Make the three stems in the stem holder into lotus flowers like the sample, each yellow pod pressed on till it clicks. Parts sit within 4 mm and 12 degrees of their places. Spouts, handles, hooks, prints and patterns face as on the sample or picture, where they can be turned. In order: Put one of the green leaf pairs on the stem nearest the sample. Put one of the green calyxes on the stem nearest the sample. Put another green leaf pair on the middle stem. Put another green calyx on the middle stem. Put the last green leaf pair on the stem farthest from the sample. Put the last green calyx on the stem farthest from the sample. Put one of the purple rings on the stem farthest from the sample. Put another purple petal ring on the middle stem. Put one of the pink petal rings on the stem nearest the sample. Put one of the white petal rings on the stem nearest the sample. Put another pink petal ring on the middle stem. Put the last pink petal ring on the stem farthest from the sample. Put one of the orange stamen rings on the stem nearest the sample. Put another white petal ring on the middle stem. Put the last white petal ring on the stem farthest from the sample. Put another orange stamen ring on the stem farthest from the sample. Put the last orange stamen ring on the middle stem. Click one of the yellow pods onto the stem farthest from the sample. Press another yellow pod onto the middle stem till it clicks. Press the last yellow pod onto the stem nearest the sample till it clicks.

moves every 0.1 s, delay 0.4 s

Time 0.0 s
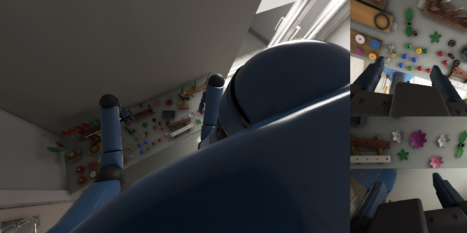C561 R549684366500600500578500562094e538649290 L428684334500600500578500562094e443636256 E462562

hold
L495500498
L486500495
L478500492
L472500490
L473500490
L479499492
L488499496
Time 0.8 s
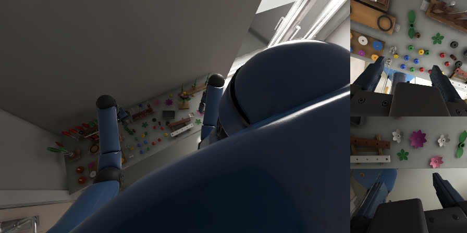C562 R549684366500600500578500562094e538649290 L422684332500600500578500562094e440637255 E462562

hold
hold
hold
hold
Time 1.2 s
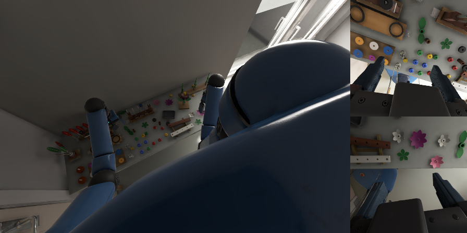C561 R550684366500600500578500562094e539649290 L413684329500600500578500562094e438637254 E462562

B501497498
B504490493
B509481486
B513471479
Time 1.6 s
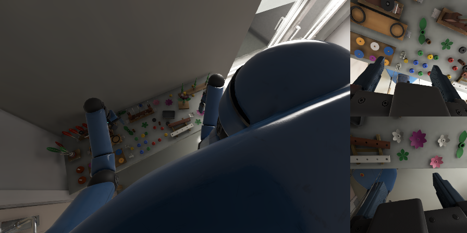C562 R549684366500600500578500562094e538649290 L413684329500600500578500562094e437637254 E462562

B517462472
L503501505 B520454467
B522448463
B523444459
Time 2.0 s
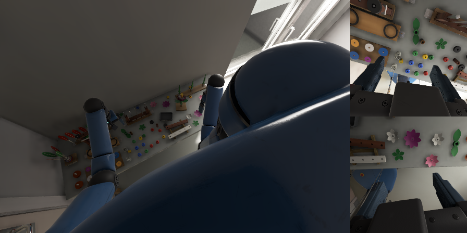C561 R550683367500600501578499562094e538649291 L413684330500600501578499562094e438637254 E462562

B524442457
B524441456
B524441457
B524442457
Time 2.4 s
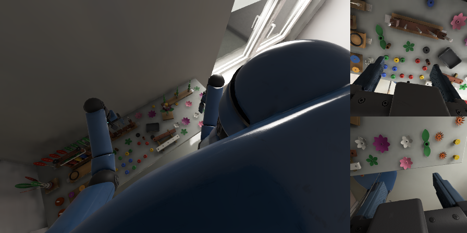C562 R550684366500600500578500562094e536649287 L413684329500600500578500562094e436637249 E462562

B523445460
R500499499 B521450463
B518457468
B515465474
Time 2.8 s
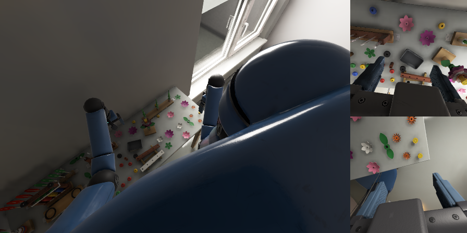C562 R549684366500600500578500562094e536649287 L413684329500600500578500562094e435637249 E462562

B511474480
B508483486
B504492494
hold
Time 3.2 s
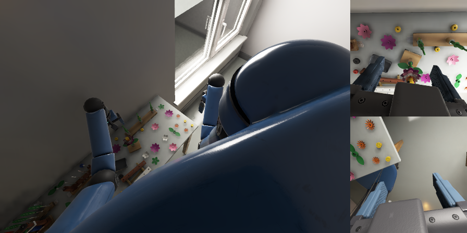C562 R549685365500600500578500562094e537649288 L412684328500600499578501562094e436637252 E462562

hold
hold
hold
hold
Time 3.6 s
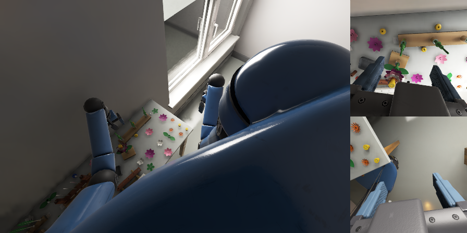C562 R549685365500600500578500562094e537649289 L412684328500600500578500562094e437637253 E462562

B500500500
R500503501 L500503501
R499509499e500509500 L499509499e500509500
R499516498e500518500 L499517498e500518500
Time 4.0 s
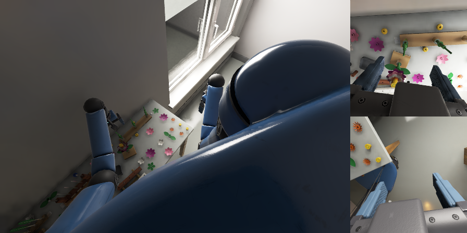C561 R550684366500600500578500562094e539649291 L413684329500600500578500562094e438637254 E462562

R500522499e500522499 L500523499e500522499
R501525501e500521499 L500524501e500521500
R501523501e500521499 L501522501e500521500
R500520500e500520500 L501520500e500520500
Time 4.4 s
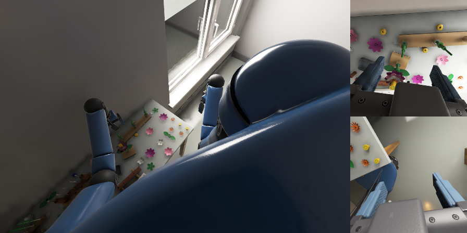C561 R549685366500600500578500562094e538648290 L413685329500600500578500562094e437636254 E462562

R500519500e500519500 L500519500e500520500
R500516499e500520501 L499517499e500519500
R500510499e500518502 L499511499e500518501
hold
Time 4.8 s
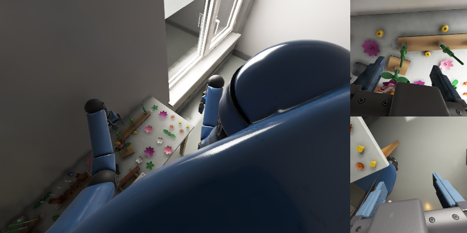C562 R549686366500600500578500562094e538649289 L413686329500600500578500562094e437637253 E462562

hold
R500500500
hold
hold
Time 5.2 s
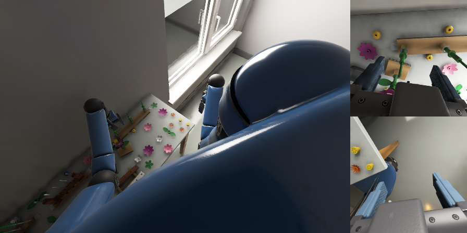C561 R549684366500600500578500562094e538649290 L413684329500600500578500562094e437637253 E462562

L500500500 E505500
E526500
E558500
E590500
E611500
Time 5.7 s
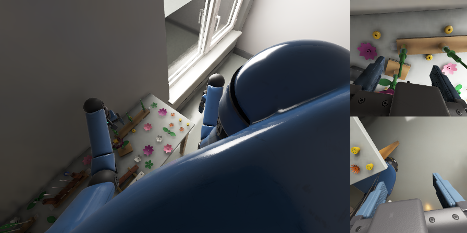C561 R549684366500600500578500562094e538649290 L413684329500600500578500562094e437637254 E462562

E615500
E600500
E569500
hold
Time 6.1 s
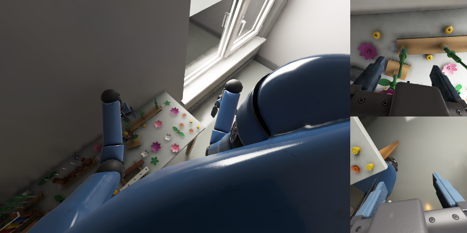C561 R583684348500600500592500539094e552649278 L441684349500600500592500539094e445637270 E478562

hold
hold
hold
hold
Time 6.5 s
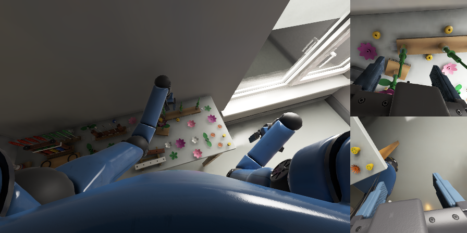C561 R620684309500600500600500502094e566649256 L490684363500600500600500502094e463637289 E500562

hold
L500498500500500500460
L497489501500498500460
L493479503500497500460
L482470503502495499500
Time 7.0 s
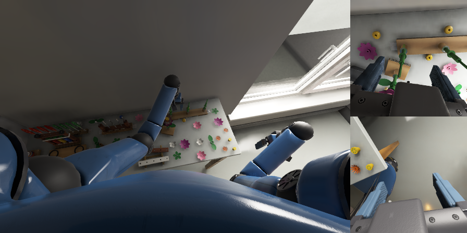C561 R624684303500600500600500496094e567649253 L496684364500600500600500496094e466637291 E503562

L471466500504494499460
L463469496508493498460
L457475494511493497471
L452482491511493497500
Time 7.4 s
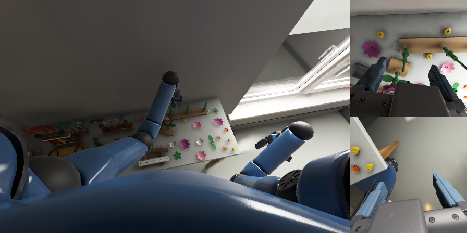C562 R624684303500600500600500496094e566649253 L492676365501600502600499501073e464637291 E503562

L451487488509493498500
L451492487507493500500
L450495486505493501500
L450498485503492502500
